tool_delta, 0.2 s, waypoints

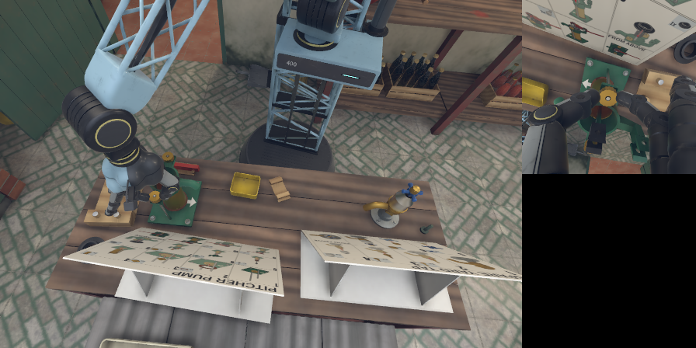R -245 599 287, -1 100 0, -99 -1 -14, 22, tips 0 -25 175, 30 102 174, 0 20 177, -30 102 174. Base. Camera 780, 4 86 51, 100 -5 0

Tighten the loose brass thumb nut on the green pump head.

R499499499500500523485t500524490i500506496m500462481r500501499 B500500500
